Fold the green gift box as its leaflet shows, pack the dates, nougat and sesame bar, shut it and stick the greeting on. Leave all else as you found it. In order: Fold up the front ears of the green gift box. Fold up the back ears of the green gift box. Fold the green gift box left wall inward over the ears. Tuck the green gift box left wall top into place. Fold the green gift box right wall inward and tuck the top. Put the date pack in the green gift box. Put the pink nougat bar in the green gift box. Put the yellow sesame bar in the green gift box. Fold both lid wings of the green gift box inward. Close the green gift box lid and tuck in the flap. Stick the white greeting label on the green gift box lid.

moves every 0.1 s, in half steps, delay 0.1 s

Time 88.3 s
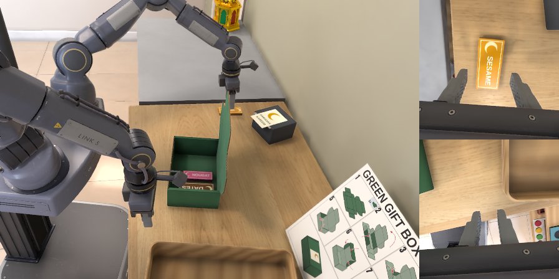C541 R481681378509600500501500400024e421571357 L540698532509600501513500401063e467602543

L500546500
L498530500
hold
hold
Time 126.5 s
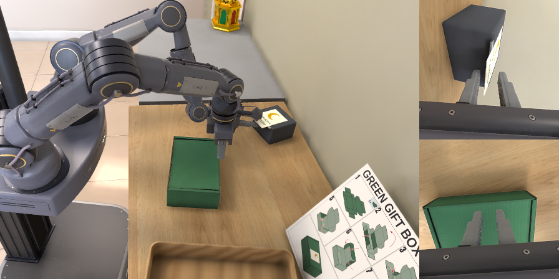C541 R526674434505600500500500400020e463585393 L564689496597521515520402510026e482608516

hold
hold
hold
hold
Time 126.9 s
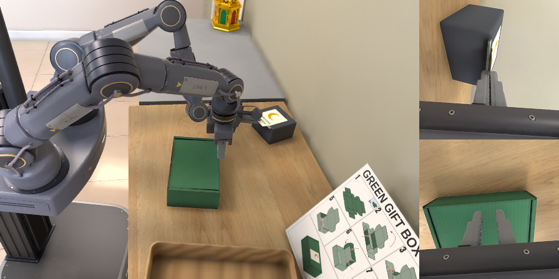C541 R526674434505600500500500400020e463585393 L564688496597520515519402510000e482608516

hold
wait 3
L490484495498500502500
L475464487e484462493
L444452469
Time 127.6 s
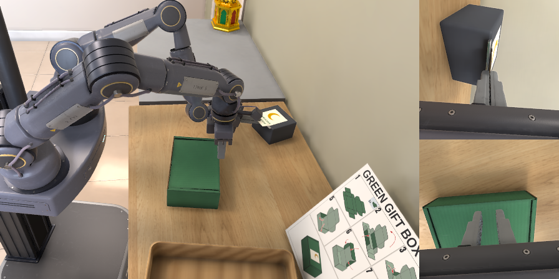C541 R527674434505600500500500400020e463586393 L564688496597520515519402510000e481607516

L417456455
L405464443500502500500
L402468437500504500500
L404474429500510502500
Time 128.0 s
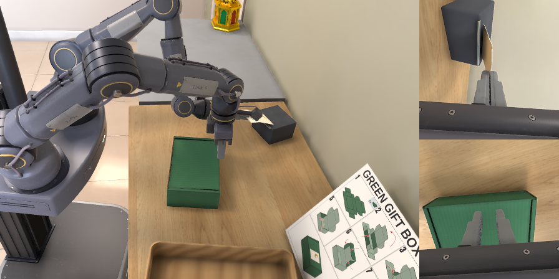C541 R526674434505600500500500400020e463586393 L550679488597521514520403511000e477597512

L405482419500516502500
L409490411498522504500
L410494403498526504500
L410496399498528504500
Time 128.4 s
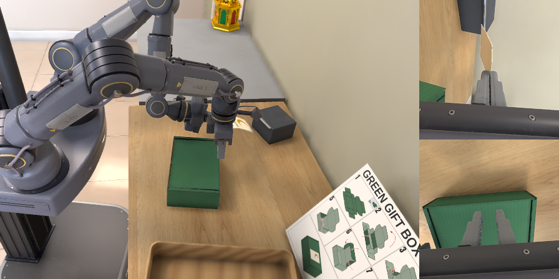C541 R526674434505600500500500400020e463586393 L531675472597523504523403509000e475592506

L410498397498530504500
L410498397498530506500
L410498397500530506500
L410498399500530504500
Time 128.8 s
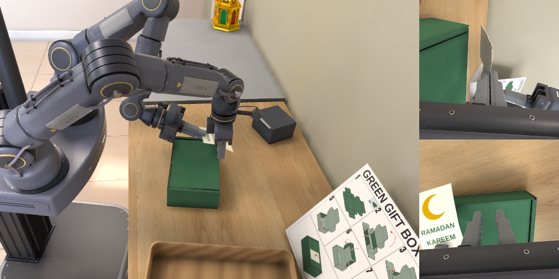C541 R526674434505600500500500400020e464586393 L512675452595526484528404505000e475592497

L417498407498530504500
L444498439498520502500
L477498475
hold
